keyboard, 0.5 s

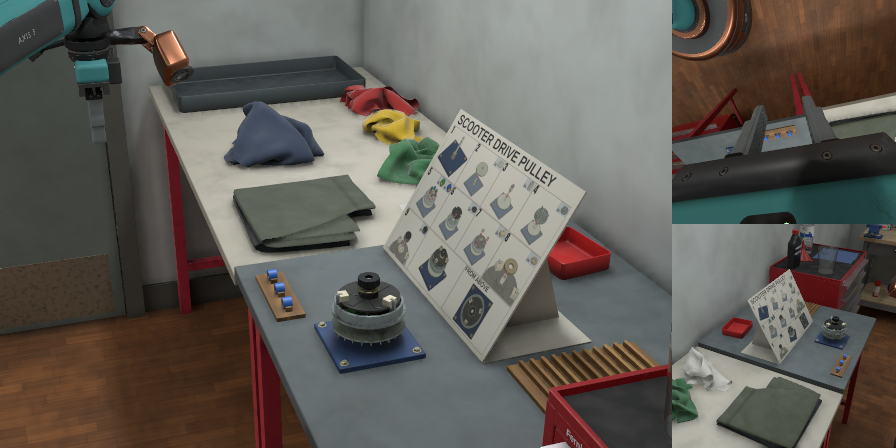R -388 480 1413, -1 100 0, -29 0 96, 45. Base. Camera 786, 0 42 91, 100 1 0

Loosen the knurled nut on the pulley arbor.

> d121 f24 s48 e32
